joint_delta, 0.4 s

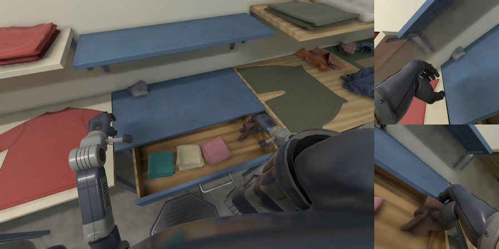R joints 66 3 2 93 58 -72 -72, 383 -476 817, 43 -2 -90, 90 -4 43, 10, tips 16 34 124, 22 59 128, 5 58 127, -12 55 121, -27 49 109. L joints -57 0 53 119 -4 -54 4, 511 177 932, 47 0 -89, -89 1 -47, 41, tips 15 -19 125, 21 -74 125, 4 -75 125, -12 -75 122, -28 -77 110. Torso joints 582. Base. Head -18 56. Camera 100 -23 1431, 53 -17 -83, -31 -95 0

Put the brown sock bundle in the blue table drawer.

R493501496480510520488490t504539480i498472488m500486493r501497499l500500500 L500500500500500500500501t500501500i500500500m500500500r500500500l500500500 B500500500 E501500
